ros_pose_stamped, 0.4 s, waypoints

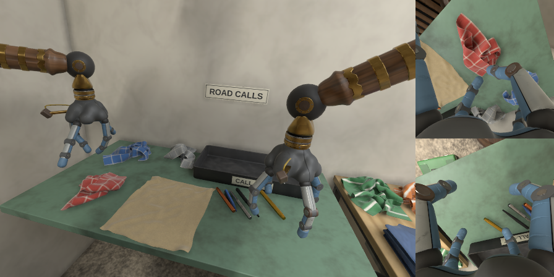R 457 -294 123, 0 0 -100, 89 45 -1, 145, tips 0 -87 179, 79 0 179, 0 78 179, -81 0 179. L 509 359 158, 0 0 -100, -18 98 0, 18, tips 0 19 179, 146 0 158, 0 -19 179, -143 0 160. Base. Camera -42 -196 485, 90 22 -36, 26 -96 6
right_pose: {position: {x: 0.4573, y: -0.2939, z: 0.1226}, orientation: {x: -0.523, y: -0.852, z: 0.002, w: 0.001}}
right_gripper: {position: 0.1455}
right_thumb: {thumb_x: 0.0000, thumb_y: -0.0871, thumb_z: 0.1790}
right_index: {index_x: 0.0786, index_y: -0.0002, index_z: 0.1789}
right_middle: {middle_x: 0.0003, middle_y: 0.0780, middle_z: 0.1789}
right_ring: {ring_x: -0.0806, ring_y: -0.0001, ring_z: 0.1792}
left_pose: {position: {x: 0.5085, y: 0.3589, z: 0.1582}, orientation: {x: 0.089, y: -0.996, z: 0.002, w: 0.002}}
left_gripper: {position: 0.0177}
left_thumb: {thumb_x: 0.0000, thumb_y: 0.0187, thumb_z: 0.1789}
left_index: {index_x: 0.1458, index_y: -0.0001, index_z: 0.1576}
left_middle: {middle_x: -0.0001, middle_y: -0.0185, middle_z: 0.1785}
left_ring: {ring_x: -0.1433, ring_y: 0.0001, ring_z: 0.1600}
base: {forward: 0.0000, left: 0.0000, turn_left: 0.000}

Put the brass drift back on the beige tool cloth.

right_pose: {position: {x: 0.4831, y: -0.2995, z: 0.1190}, orientation: {x: -0.581, y: -0.814, z: 0.001, w: 0.000}}
right_gripper: {position: 0.1150}
right_thumb: {thumb_x: 0.0000, thumb_y: -0.0725, thumb_z: 0.1790}
right_index: {index_x: 0.0597, index_y: -0.0002, index_z: 0.1789}
right_middle: {middle_x: 0.0003, middle_y: 0.0591, middle_z: 0.1789}
right_ring: {ring_x: -0.0622, ring_y: -0.0001, ring_z: 0.1792}
left_pose: {position: {x: 0.5084, y: 0.3590, z: 0.1583}, orientation: {x: 0.090, y: -0.996, z: 0.002, w: 0.002}}
left_gripper: {position: 0.0179}
left_thumb: {thumb_x: 0.0000, thumb_y: 0.0178, thumb_z: 0.1780}
left_index: {index_x: 0.1455, index_y: -0.0002, index_z: 0.1578}
left_middle: {middle_x: 0.0000, middle_y: -0.0189, middle_z: 0.1787}
left_ring: {ring_x: -0.1465, ring_y: 0.0001, ring_z: 0.1569}
base: {forward: 0.0000, left: 0.0001, turn_left: 0.000}
